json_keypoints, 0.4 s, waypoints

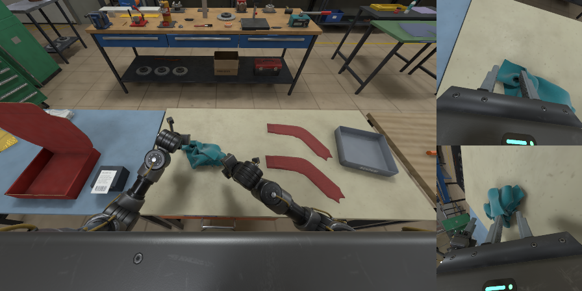R 444 -31 958, 60 32 -74, -53 -54 -66, 30. L 596 182 952, 66 -1 -75, -2 -100 0, 44. Base. Head 0 55. Camera 123 -1 1562, 57 0 -82, 0 -100 0
{"right": {"points": [372.3, -69.1, 1046.5, 457.3, -17.5, 974.8, 430.9, -44.5, 941.7]}, "left": {"points": [516.9, 183.4, 1042.5, 595.3, 150.4, 952.0, 596.4, 214.6, 952.2]}, "base": [0.0, 0.0, 0.000], "head": [-0.001, 0.961]}

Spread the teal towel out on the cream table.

{"right": {"points": [386.2, -28.6, 1021.5, 479.9, 13.3, 954.5, 448.1, -2.4, 919.0]}, "left": {"points": [557.1, 172.8, 1000.1, 629.4, 137.3, 905.5, 632.7, 201.4, 905.8]}, "base": [-0.1, 0.0, 0.000]}
